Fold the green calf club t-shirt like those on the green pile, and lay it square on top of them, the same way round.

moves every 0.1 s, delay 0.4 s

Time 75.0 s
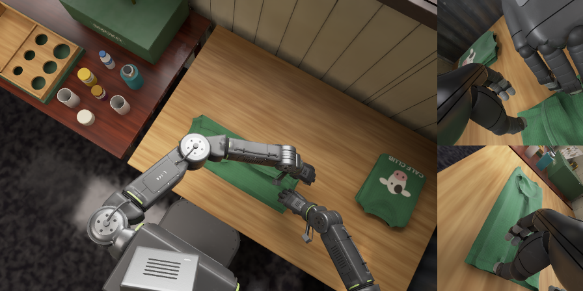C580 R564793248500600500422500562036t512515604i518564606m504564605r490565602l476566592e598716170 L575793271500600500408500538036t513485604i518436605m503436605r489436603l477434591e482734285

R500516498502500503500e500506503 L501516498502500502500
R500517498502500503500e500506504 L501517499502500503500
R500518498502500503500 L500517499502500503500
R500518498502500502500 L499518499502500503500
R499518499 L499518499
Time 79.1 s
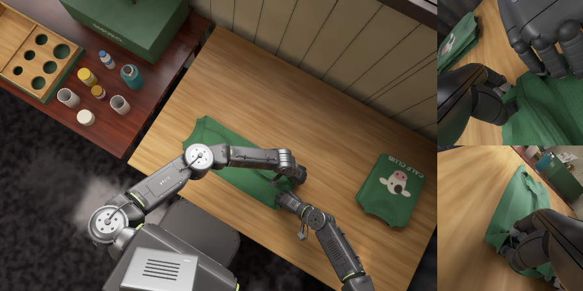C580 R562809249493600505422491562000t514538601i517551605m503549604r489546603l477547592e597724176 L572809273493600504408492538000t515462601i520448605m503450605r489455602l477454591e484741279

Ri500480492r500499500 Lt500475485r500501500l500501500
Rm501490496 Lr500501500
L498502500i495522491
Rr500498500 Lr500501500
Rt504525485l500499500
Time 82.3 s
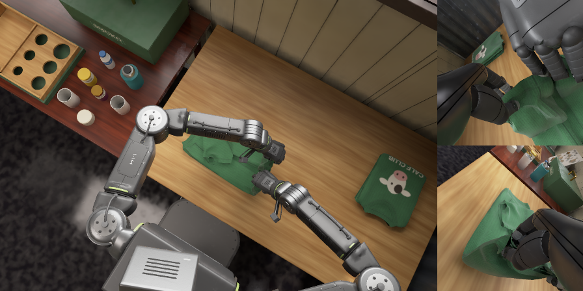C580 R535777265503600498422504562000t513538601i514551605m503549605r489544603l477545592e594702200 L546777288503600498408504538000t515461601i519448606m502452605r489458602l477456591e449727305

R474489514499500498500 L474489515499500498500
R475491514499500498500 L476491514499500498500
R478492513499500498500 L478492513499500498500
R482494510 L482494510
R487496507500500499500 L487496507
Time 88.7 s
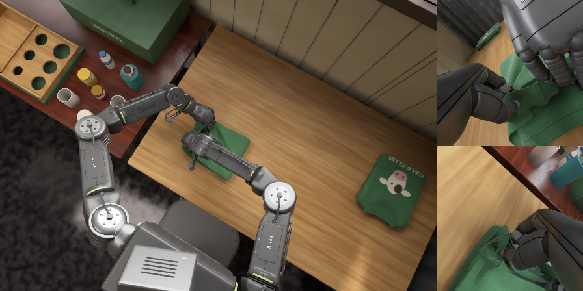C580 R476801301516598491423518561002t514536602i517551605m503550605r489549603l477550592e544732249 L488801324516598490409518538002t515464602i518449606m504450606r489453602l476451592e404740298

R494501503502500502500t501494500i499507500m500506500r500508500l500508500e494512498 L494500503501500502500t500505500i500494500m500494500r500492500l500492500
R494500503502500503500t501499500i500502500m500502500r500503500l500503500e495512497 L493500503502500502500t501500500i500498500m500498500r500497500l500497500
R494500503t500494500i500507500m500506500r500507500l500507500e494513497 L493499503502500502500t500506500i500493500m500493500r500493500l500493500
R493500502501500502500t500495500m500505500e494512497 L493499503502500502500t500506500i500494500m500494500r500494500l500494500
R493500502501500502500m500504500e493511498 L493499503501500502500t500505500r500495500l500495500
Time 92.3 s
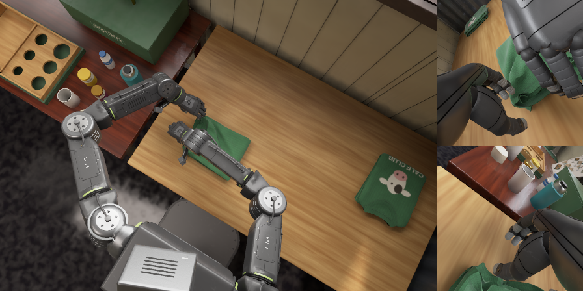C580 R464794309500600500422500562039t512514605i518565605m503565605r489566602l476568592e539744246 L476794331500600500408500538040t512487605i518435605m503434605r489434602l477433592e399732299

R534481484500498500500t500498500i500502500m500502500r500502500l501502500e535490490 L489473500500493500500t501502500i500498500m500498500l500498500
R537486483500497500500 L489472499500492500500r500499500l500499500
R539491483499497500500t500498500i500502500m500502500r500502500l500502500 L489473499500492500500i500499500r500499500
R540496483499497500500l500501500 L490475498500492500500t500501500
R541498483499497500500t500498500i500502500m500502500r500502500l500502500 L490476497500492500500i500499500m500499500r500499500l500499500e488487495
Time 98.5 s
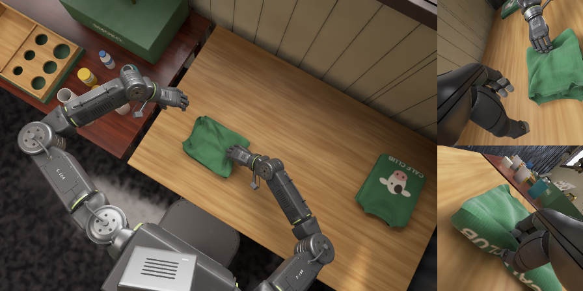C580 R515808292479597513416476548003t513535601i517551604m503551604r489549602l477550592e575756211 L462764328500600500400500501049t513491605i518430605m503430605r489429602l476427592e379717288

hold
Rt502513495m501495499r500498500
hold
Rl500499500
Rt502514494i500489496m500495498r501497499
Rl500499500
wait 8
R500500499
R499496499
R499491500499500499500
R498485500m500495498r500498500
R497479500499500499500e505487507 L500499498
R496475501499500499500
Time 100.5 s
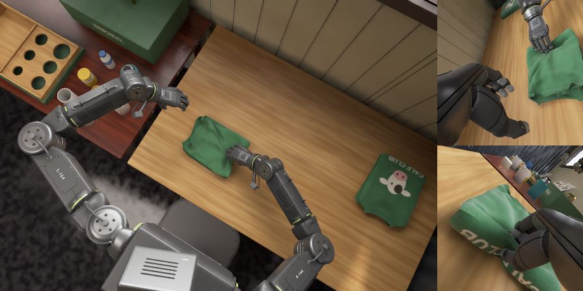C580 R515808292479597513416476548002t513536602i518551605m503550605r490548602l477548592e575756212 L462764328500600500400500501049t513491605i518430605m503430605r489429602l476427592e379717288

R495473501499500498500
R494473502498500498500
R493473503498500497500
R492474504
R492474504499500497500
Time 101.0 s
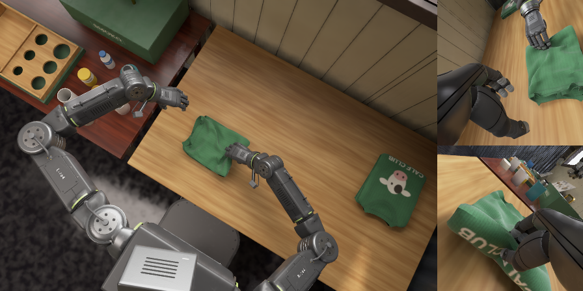C580 R514800293481598511415478549002t513536602i518551605m503550604r490546602l477548592e577751214 L462764328500600500400500501049t513491605i518430605m503430605r489429602l476427592e379717288

R493473504498500497500l500499500
R493473503498500497500
R493473503498500497500
R494473502
R495473501499500498500e500482512
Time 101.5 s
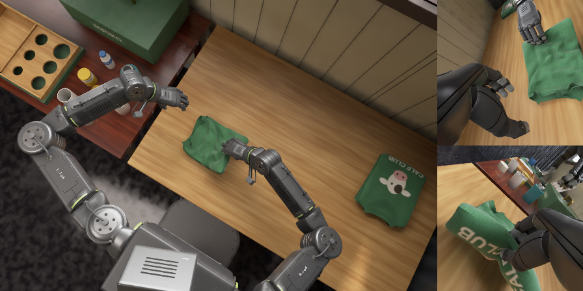C580 R510788295486599508415483549002t513536602i518551605m503550604r490546602l477547592e578745219 L462764328500600500400500501049t513491605i518430605m503430605r489429602l476427592e379717288

R495473501499500497500
R496473501498500497500
R496473501498500497500
R497473501
R497474501499500498500
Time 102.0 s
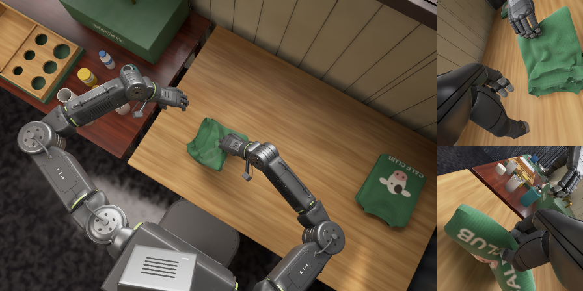C580 R508777296490599506414488550002t513536602i518551605m503550604r490546602l477547592e578738223 L462764328500600500400500501049t513491605i518430605m503430605r489429602l476427592e379717288

R498477500499500498500
R498481499499500498500
R499486499
R499491499
hold
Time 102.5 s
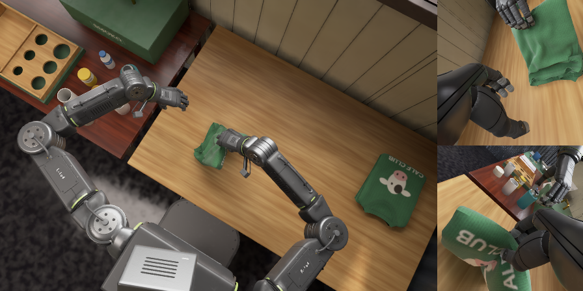C580 R507768297493600504414492550002t513536602i518551605m503550604r490546602l477547592e577732227 L462764328500600500400500501049t513491605i518430605m503430605r489429602l476427592e379717288

hold
hold
hold
hold
hold
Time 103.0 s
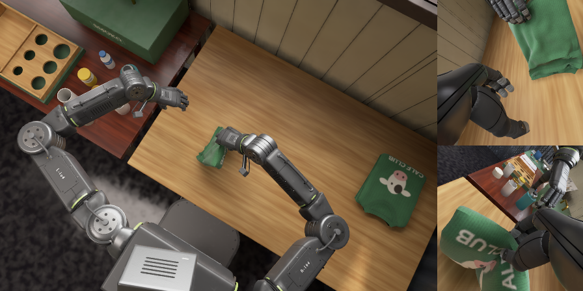C580 R506764297494600504414493550002t513536602i518551605m503550604r490546602l477547592e577730228 L462764328500600500400500501049t513491605i518430605m503430605r489429602l476427592e379717288

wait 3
R501494498
R501487498500501499500 L501498498
R502478498499502499500 L501496498
R502471497499503499500 L502495498
R504465496499503499500 L503495497
R505462495499504498500 L504495496
R507464494499504498500 L505494495
R508468493499505498500e506478497 L506494495
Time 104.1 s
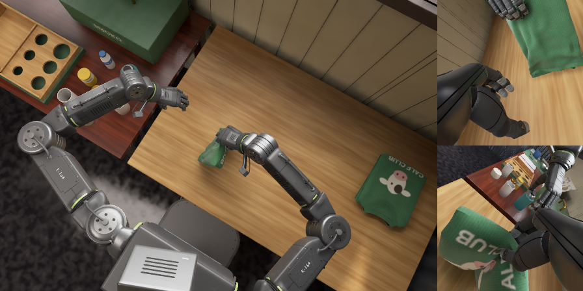C580 R507759297495600503415494552002t513536602i518551605m503550604r490546602l477547592e577727229 L463763328500600500400500501049t513491605i518430605m503430605r489429602l476427592e379717288

R511473492500508499500 L507495495
R514478490500511500500 L508495494
R519482486500514500500 L510495492
R524483483500516500500 L512495491
R529485480500517500500 L514496490
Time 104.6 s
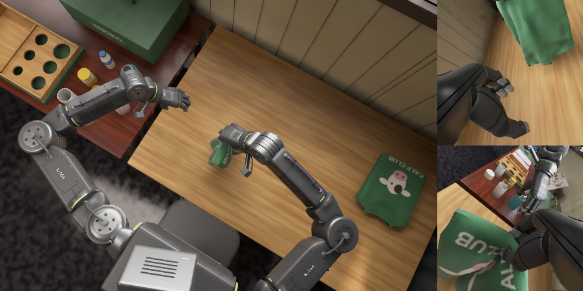C580 R510745295497600503418496558002t513536602i518551605m503550604r490546602l477547592e580718228 L465762327500600500400500501049t513491605i518430605m503430605r489429602l476427592e380717289

R532486478500517501500 L516496489
R535487476500516501500 L517496488
R537489474500516501500 L518496488
R538491473500516500500 L519497487
R537493473500517500500m501495498 L520497487
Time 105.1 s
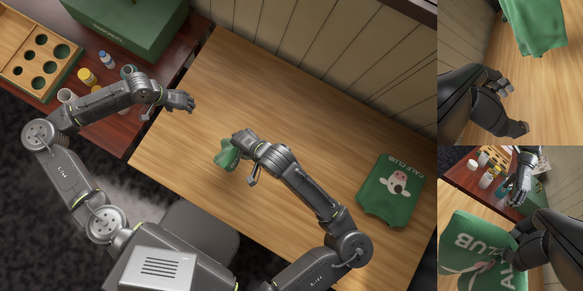C580 R520738289498600503433496574001t513536602i518550605m503550604r490546602l477547592e587714218 L470760324500600500400500501049t513491605i518430605m503430605r489429602l476427592e382717291

R536495474500516500500e515495459 L520498487
R534497475500516500500e511495461 L520498486
R532498476500516500500e510497461 L520499486
R531498476500515500500e507498463 L521499485
R530499475500515500500e505498463 L521499485
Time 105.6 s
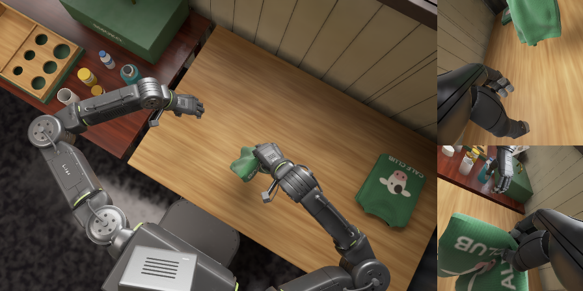C580 R535735279497600505453495588001t513536602i518550605m504550604r490546602l477547592e595712202 L477759320500600500400500501049t513491605i518430605m503430605r489429602l476427592e386718294

R529499474500515500500r500499500 L522499484
R529499474500515500500 L523500483
R529499473500515499500 L524500483
R528500473500515499500 L525500482e520501510
R528500473500515500500 L526499481e522501510
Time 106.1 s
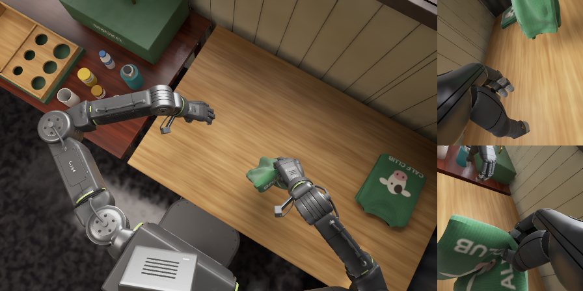C580 R550734268498600506475494597001t512536602i518550605m504550604r490546603l477547592e598711185 L487759313500600500400500501049t513491605i518430605m503430605r489429602l476427592e392719297

R528499473500515500500 L526499481e523501510
R528499473500515500500 L526499481e525501510
R529499473500515500500t503514494 L526500481
R529499473500515500500 L526499481
R529499474500514500500 L526499481
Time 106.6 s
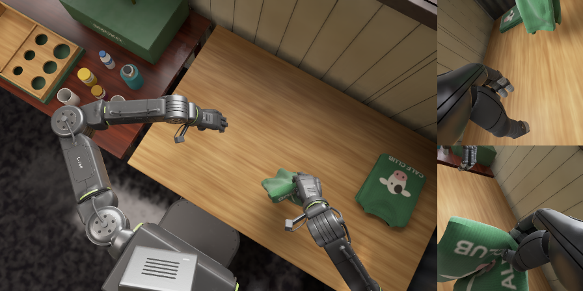C580 R561734258500600507495493600001t512536602i518550605m504550604r490546603l477547592e598711168 L497759307500600500400500501049t513491605i518430605m503430605r489429602l476427592e400720302

R529499475500514500500i499489496 L526499481
R529499476500513499500 L526500482
R530499476501512499500 L526501482
R530500476501512499500 L526501482
R530500476500511500500 L526501481
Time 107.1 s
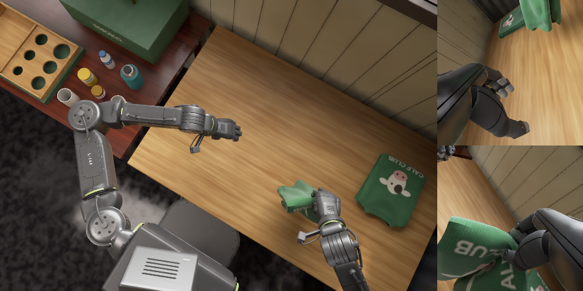C580 R574734248501600507516493599001t512536602i518550605m504550605r490546603l477547592e594710153 L508759300499600500400499501049t513491605i518430605m503430605r489429602l476427592e411721305

R530499476500511500500 L526502481
R530499477500511500500 L526502481
R530499477500511499500 L526503480
R530499477500511499500 L526503480e530499500
R528499479500511499500 L524503482e528500499
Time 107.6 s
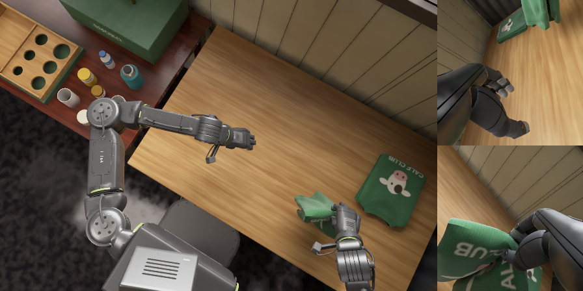C580 R588734238502600508533492594001t512536602i517549605m504550605r490546603l477547592e588709140 L521760292499600500400499501049t513491605i518430605m503430605r489429602l476427592e424722307

R525499481500510499500 L522502484
R519499485500508499500 L517502487
R514499489 L512501491
R507499494500503500500t503515493 L506501494
R503499497 L502500497
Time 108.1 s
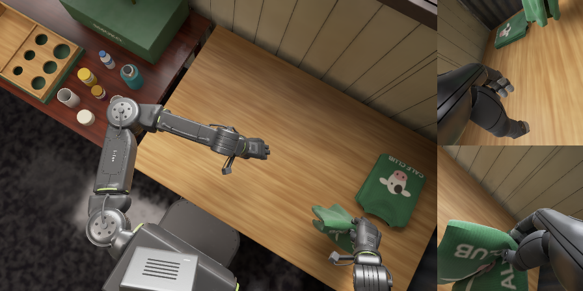C580 R600734230504600507546492588001t512536602i517549605m504550605r490546603l477547592e583708132 L531761285499600500400499501049t513491605i518430605m503430605r489429602l476427592e436723307

hold
hold
hold
hold
hold
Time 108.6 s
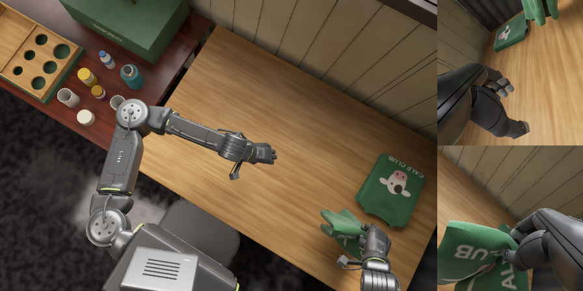C580 R604735227504600507550492586001t511536602i517549605m504550605r490546603l477547592e581708130 L535762283500600500400500501049t513491605i518430605m503430605r489429602l476427592e440723307

R497498500 L497499500
R496498501 L497500501
hold
hold
hold
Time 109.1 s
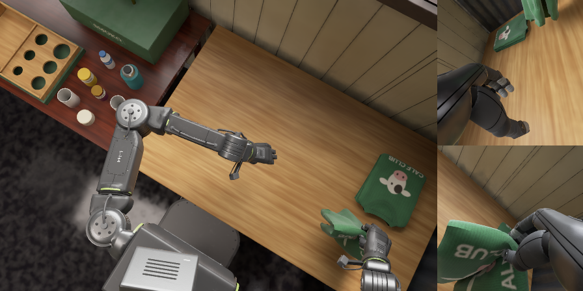C580 R604735227504600507550492586001t511536602i517549605m504550605r490546603l477547592e581708130 L535762283500600500400500501049t513491605i518430605m503430605r489429602l476427592e440723307

hold
hold
hold
hold
hold
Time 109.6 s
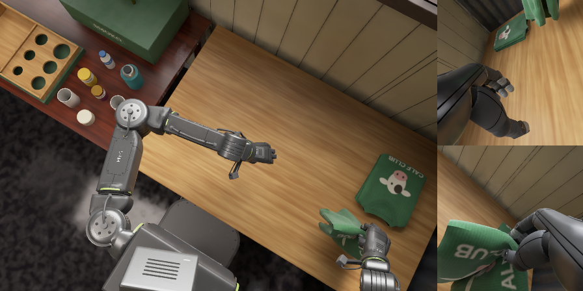C580 R603734227504600507550492586001t511536602i517549605m504550605r490546603l477547592e582708131 L534762283500600500400500501049t513491605i518430605m503430605r489429602l476427592e440723307

hold
hold
hold
hold
hold
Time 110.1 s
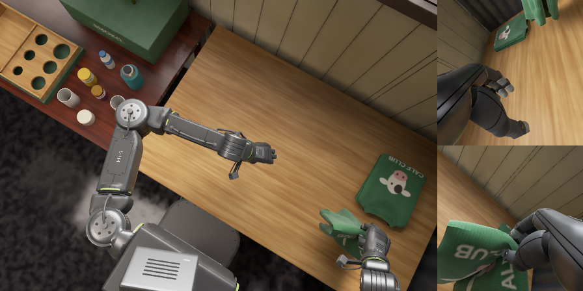C580 R603734227504600507550492586001t511536602i517549605m504550605r490546603l477547592e582708131 L534762283500600500400500501049t513491605i518430605m503430605r489429602l476427592e440723307

hold
hold
hold
hold
hold
hold
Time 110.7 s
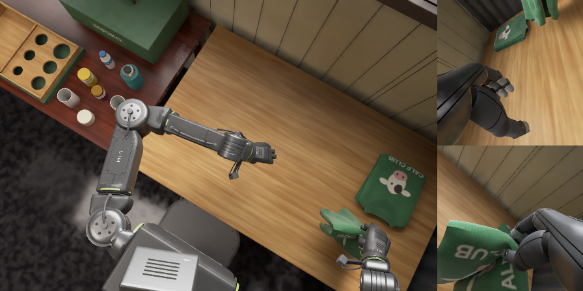C580 R603734227504600507550492586001t511536602i517549605m504550605r490546603l477547592e582708131 L534762283500600500400500501049t513491605i518430605m503430605r489429602l476427592e440723307

B502497500
B508488500
B517476500
B525465500
B530457500
B533453500
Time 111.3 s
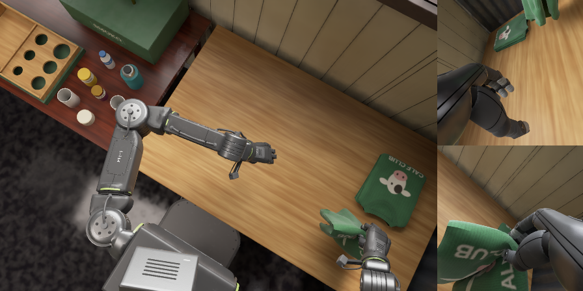C580 R606733228505600507550491586001t511536602i517549605m504550605r490546603l477547592e584708131 L537761283500600500400500501049t513491605i518430605m503430605r489429602l476427592e442723307

B532454500
B528460500
B522469500
B514480500
B506492500
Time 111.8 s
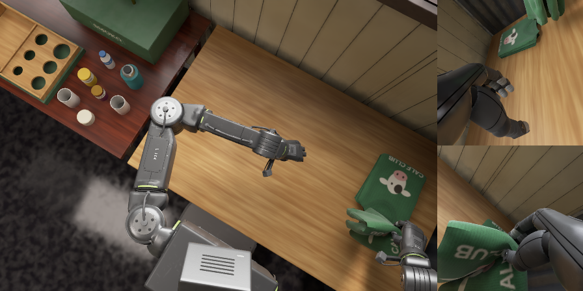C580 R637735230504600507550492586001t511536602i517549605m504550605r490546603l477547592e612708133 L568762286499600500400499501049t513491605i518430605m503430605r489429602l476427592e470723309

hold
L496498499
hold
hold
hold
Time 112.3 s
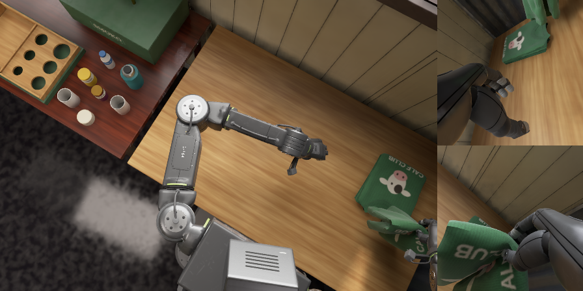C580 R644734231504600507550492586001t511536602i517549605m504550605r490546603l477547592e623708134 L575762287500600500400500501049t513491605i518430605m503430605r489429602l476427592e480723311

hold
hold
hold
hold
hold
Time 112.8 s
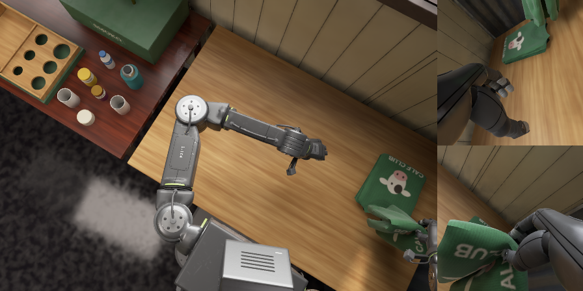C580 R645735231504600507550492586001t511536602i517549605m504550605r490546603l477547592e623708134 L576762286499600500400499501049t513491605i518430605m503430605r489429602l476427592e481723310

hold
hold
hold
hold
hold
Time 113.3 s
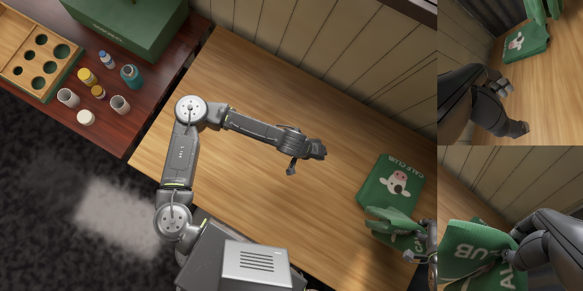C580 R644734231504600507550492586001t511536602i517549605m504550605r490546603l477547592e623708134 L576762287500600500400500501049t513491605i518430605m503430605r489429602l476427592e481723310

hold
hold
hold
hold
hold
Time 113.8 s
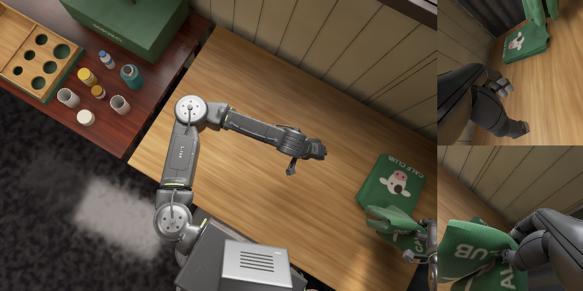C580 R644734231504600507550492586001t511536602i517549605m504550605r490546603l477547592e623708134 L575762287500600500400500501049t513491605i518430605m503430605r489429602l476427592e481723310

hold
hold
hold
hold
hold
